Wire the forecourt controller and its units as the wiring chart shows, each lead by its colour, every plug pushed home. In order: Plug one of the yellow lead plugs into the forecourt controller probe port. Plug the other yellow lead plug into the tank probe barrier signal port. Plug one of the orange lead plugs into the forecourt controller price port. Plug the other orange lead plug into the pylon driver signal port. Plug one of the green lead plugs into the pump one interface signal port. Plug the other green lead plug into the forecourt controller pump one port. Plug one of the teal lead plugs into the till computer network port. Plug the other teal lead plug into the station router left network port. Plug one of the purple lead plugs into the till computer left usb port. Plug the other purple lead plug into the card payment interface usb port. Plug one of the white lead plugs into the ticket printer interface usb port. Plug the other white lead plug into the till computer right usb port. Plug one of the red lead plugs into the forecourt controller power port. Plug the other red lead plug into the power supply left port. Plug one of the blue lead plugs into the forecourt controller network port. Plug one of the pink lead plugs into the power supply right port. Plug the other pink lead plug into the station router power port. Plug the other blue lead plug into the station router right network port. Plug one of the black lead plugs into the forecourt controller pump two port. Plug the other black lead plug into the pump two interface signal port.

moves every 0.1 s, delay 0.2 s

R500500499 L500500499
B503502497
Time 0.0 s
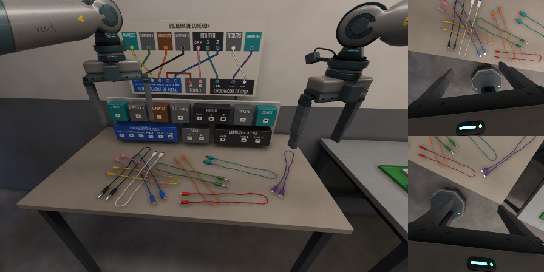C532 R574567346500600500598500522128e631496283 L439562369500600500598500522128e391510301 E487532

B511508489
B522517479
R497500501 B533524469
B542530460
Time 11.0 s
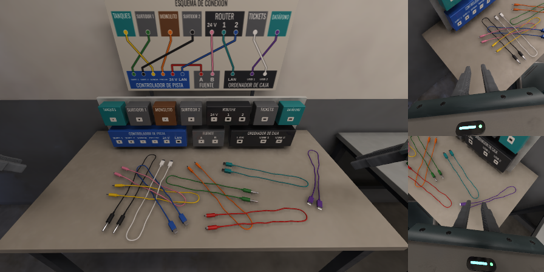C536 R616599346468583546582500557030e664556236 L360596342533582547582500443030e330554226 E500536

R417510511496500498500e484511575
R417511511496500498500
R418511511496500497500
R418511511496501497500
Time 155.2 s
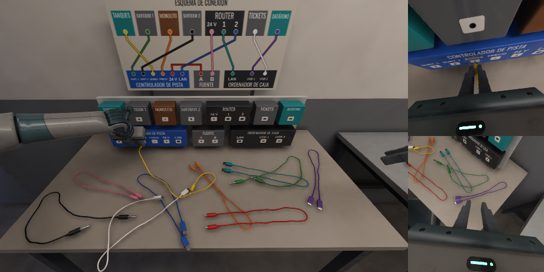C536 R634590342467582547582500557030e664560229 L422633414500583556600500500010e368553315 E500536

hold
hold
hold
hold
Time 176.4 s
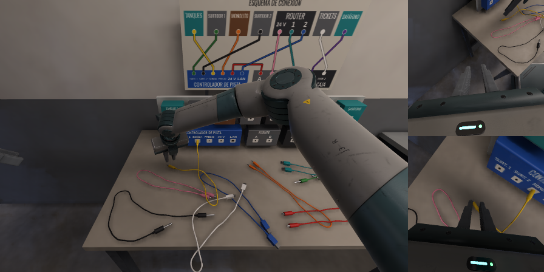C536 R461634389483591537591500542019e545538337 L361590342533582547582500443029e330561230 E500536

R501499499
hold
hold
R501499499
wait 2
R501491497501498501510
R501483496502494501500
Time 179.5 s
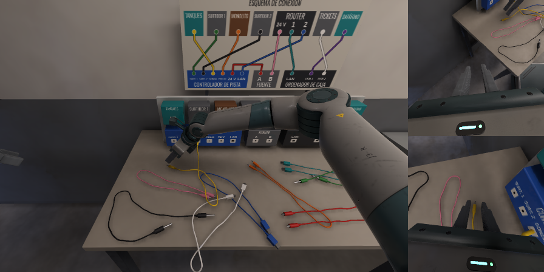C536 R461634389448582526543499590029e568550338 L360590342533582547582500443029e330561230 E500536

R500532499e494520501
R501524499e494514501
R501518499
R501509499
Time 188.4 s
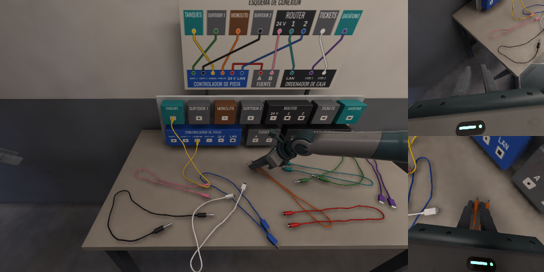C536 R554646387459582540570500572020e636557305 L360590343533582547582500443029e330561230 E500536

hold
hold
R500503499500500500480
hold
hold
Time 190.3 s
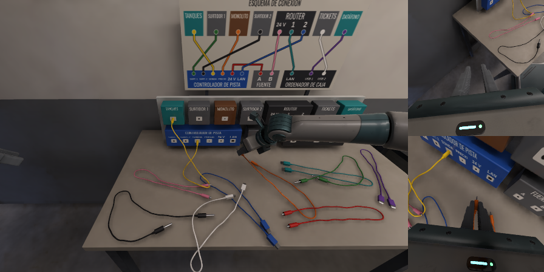C536 R537628393476582552591500542010e623552316 L360590343533582547582500443029e330561230 E500536

R437510519501525500500e412511538
R449510526501519500500e424513528
R464508532501512500500e442512518
R481506532e464507509
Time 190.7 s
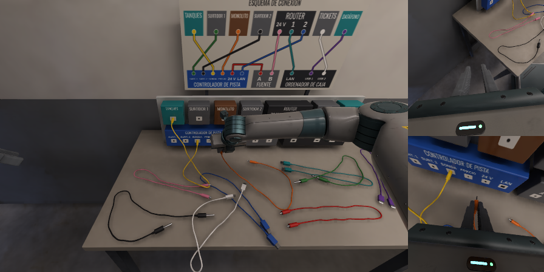C536 R513631400496582557600500507010e590556334 L360590342533582547582500443029e330561230 E500536

R492504527
R499501517
R501500508
hold
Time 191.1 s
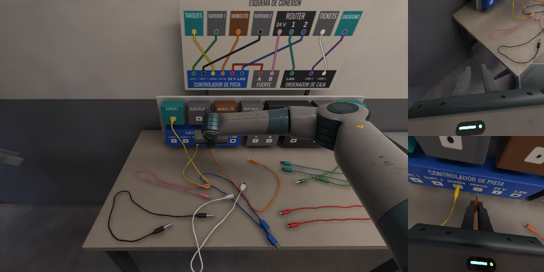C536 R506633409500582558600500500010e581558336 L360590342533582547582500443029e330561230 E500536

hold
hold
R501500500
R501500503
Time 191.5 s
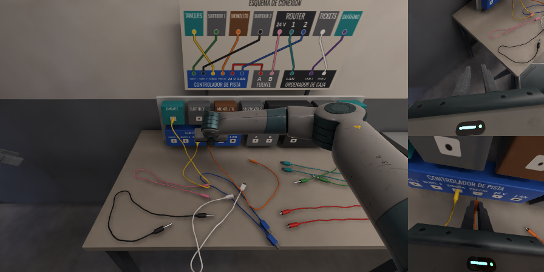C536 R506633412500582558600500500010e580558337 L360590342533582547582500443029e330561230 E500536

R501500505
R501499506
R501499507
R501499507
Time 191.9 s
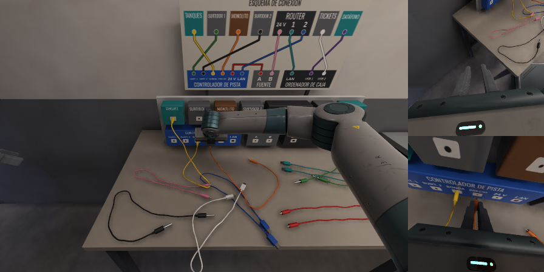C536 R506634413500582558600500500010e579558337 L360590342533582547582500443029e330561230 E500536

R501500507
R501500507
R501500508
R501500508
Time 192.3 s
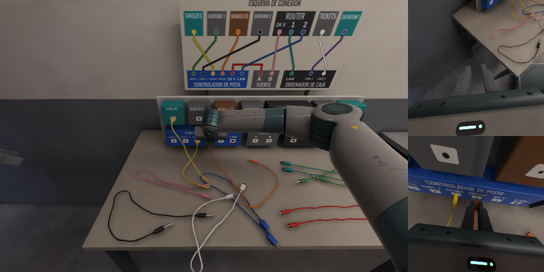C536 R506633416500582557600500500010e578559337 L360590342533582547582500443029e330561230 E500536

R501500509
R501500511
R501500511
R501500509
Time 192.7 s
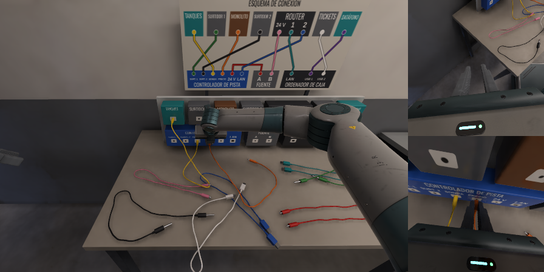C536 R506633417500582557600500500010e577559338 L360590343533582547582500443029e330561231 E500536

hold
hold
R501500503
R501500500501500500520
R501500499
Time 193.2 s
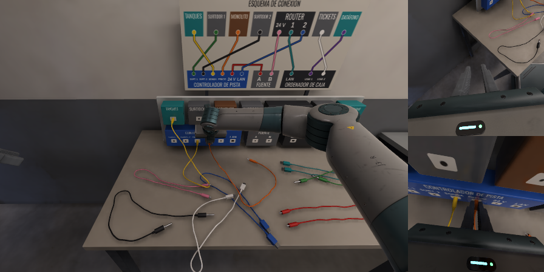C536 R506633418500583556600500500010e577559338 L360590343533582547582500443029e330561231 E500536

R501500499500500500500
hold
R501497497
R501489493
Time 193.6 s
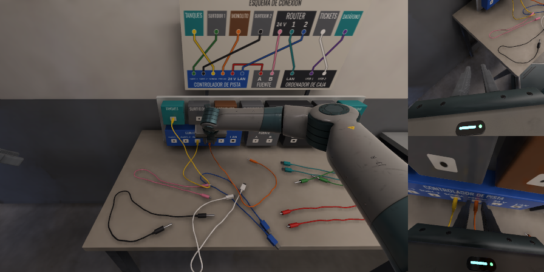C536 R506633417500582557600500500030e577559337 L360590342533582547582500443029e330561230 E500536

R501479486500499501500e510484498 Le500500502
R504464475500494501500e522473495
R508454466500489500500
R518450459500483500500
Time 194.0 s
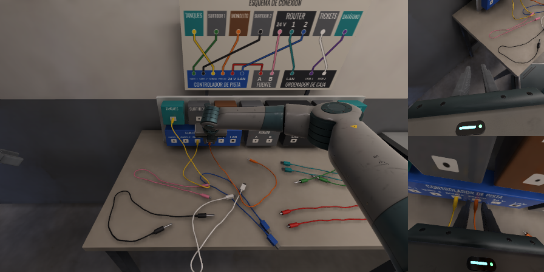C536 R506629415500582557600500501030e580555336 L360590342533582547582500443029e330561230 E500536

R528454456500479500500
R542465460500475500500
R553478466500473500500e580489461
R562493475500472500500e579499456
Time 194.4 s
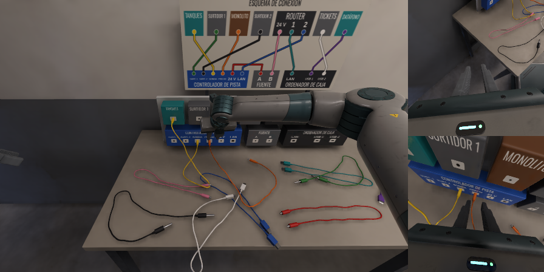C536 R512614402489582556598500520030e600545330 L360590342533582547582500443029e330561230 E500536

R566504483500472501500e574507453
R567514492499472501500
R567520499500472501500
R564528506500473500500
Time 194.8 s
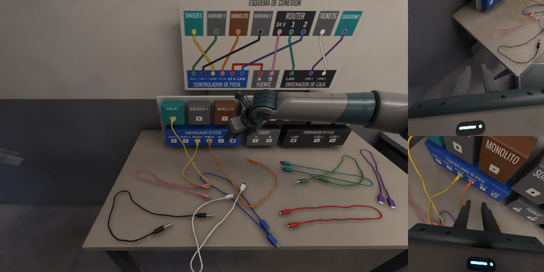C536 R531611394472582550587499550030e625546315 L360590342533582547582500443029e330561230 E500536

R559535510501475500500
R545541511501479500500
R531543510501483500500
R516537506501488500500
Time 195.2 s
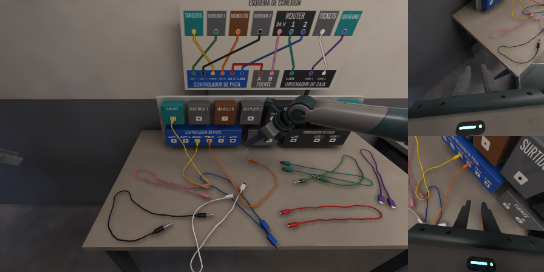C536 R550619395459582540570500571030e634553306 L360590343533582547582500443029e330561231 E500536

R508529503500493500500e496515504
R503517501
hold
hold
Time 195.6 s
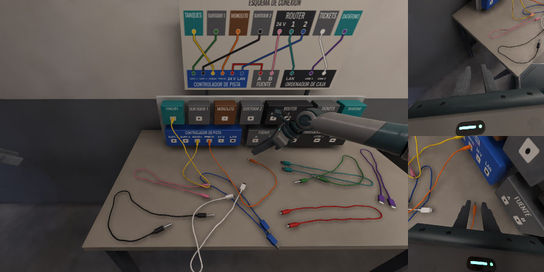C536 R558632398453582533557500582030e635562306 L360590342533582547582500443029e330561230 E500536

hold
hold
R499513498501499500495
R499525498
R499533498
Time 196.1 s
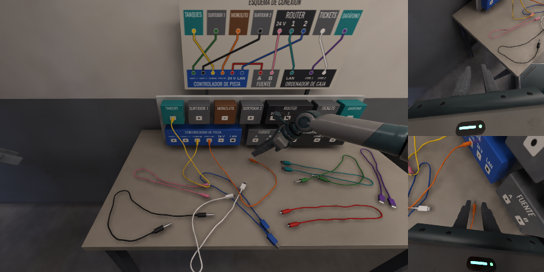C536 R558633398453582533557500582029e635562306 L360589342533582547582500443029e330561231 E500536

R500531499500500500500
R501525499
R501518499
R501510500
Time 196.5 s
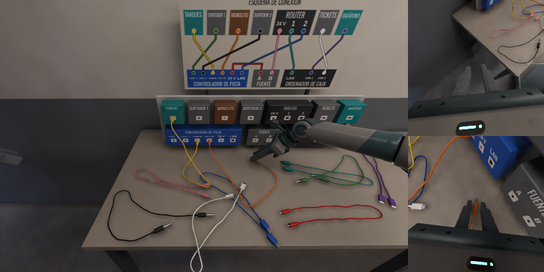C536 R557643398452582532556500583025e634568306 L360589342533582547582500443029e330561231 E500536

hold
hold
hold
R500503499500500499475
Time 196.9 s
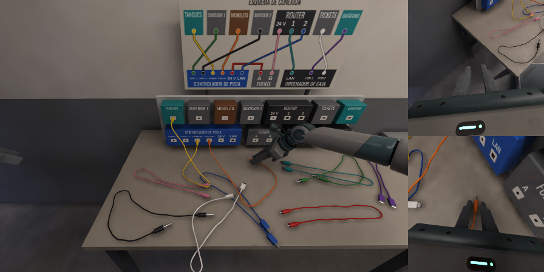C536 R558646398452582533556500583025e633569307 L360589343533582547582500443029e330561231 E500536

hold
hold
hold
hold
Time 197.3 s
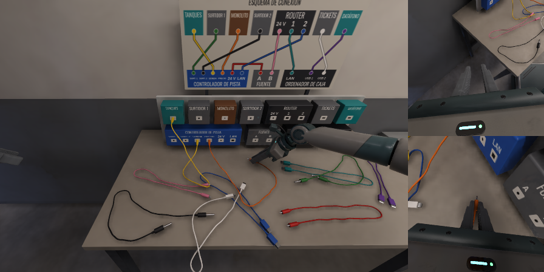C536 R558646398452582532556500583011e633569307 L360589343533582547582500443029e330561231 E500536

hold
R502491499500501500500
R503478497500502500500e504484498
R501457495500509500500
R498444493500516500500
R488441493500522500500
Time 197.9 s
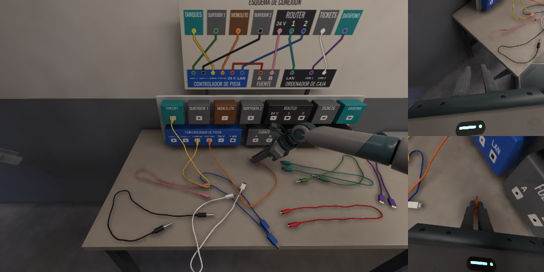C536 R558643397453582533558500582010e635565305 L360590342533582547582500443029e330560230 E500536

R481446493500526500500e498471502
R471451495500529501500e489487511
R464455496500532501500e480495520 Le500499500
R458457498500534501500
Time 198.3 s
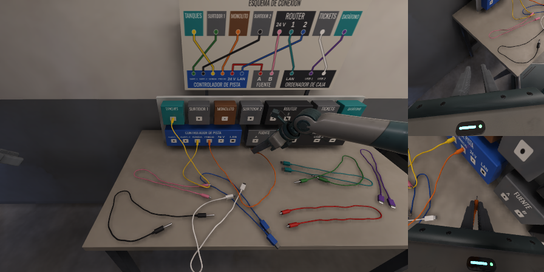C536 R554624396463582544576499565010e635555305 L360590342533582547582500443029e330561231 E500536

R453460500500535500500
R449463505501534500500
R446465512501533500500
R452470523501527500500
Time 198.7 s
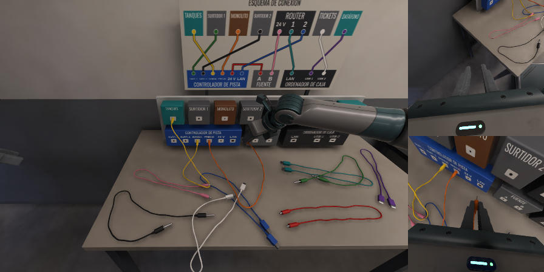C536 R540610395482582554595500531010e622551317 L360590343533582547582500443029e330561230 E500536

R464479534500519500500e437485532
R478488538500511500500e455490520
R490496533
R497500523
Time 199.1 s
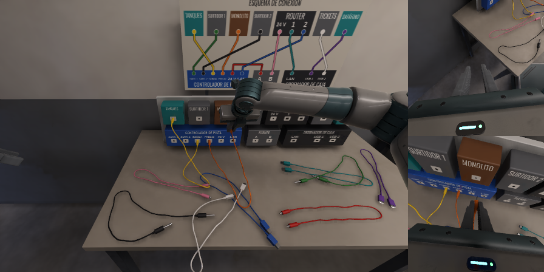C536 R525601404499582557600499502010e601546329 L360590342533582547582500443029e331561230 E500536

R500500512
hold
hold
hold
